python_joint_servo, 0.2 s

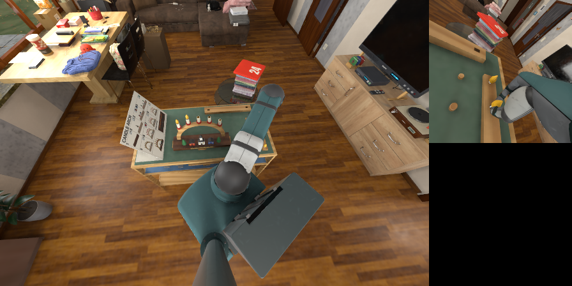R joints 68 74 79 -10 0, 317 -589 806, 0 0 -100, 38 -92 0, 4, tips 15 33 124, 16 60 125, 7 44 67. Torso joints 775. Base. Camera -8 130 1709, 38 -31 -87, -63 -77 0
arm.servo_j([1.182, 1.296, 1.382, -0.183, -0.002])
arm.gripper.move(0.004)
arm.move_thumb(0.015, 0.033, 0.124)
arm.move_index(0.016, 0.060, 0.125)
arm.move_middle(0.007, 0.044, 0.067)
torso.move(0.775)
base.move(0.000, 0.000, 0.000)

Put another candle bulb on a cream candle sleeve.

arm.servo_j([1.170, 1.221, 1.462, -0.188, 0.001])
arm.gripper.move(0.000)
arm.move_thumb(0.017, 0.047, 0.120)
arm.move_index(0.018, 0.046, 0.121)
arm.move_middle(0.007, 0.044, 0.064)
